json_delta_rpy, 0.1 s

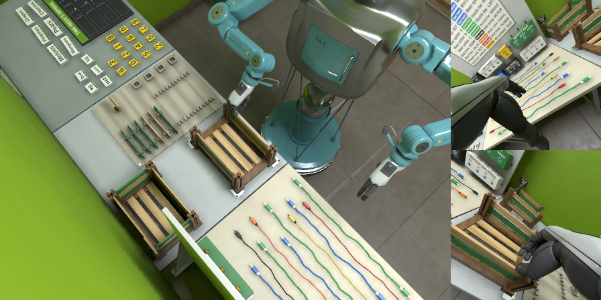R 455 -144 161, 4 3 -100, 97 -24 3, 14, tips 15 32 124, 23 62 125, 6 61 125. L 407 389 219, 0 0 -100, -100 0 0, 96, tips 15 12 123, 21 -106 124, 4 -106 125. Base. Camera 1031 268 1476, -29 -24 -92, -64 77 0

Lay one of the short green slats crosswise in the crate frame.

{}
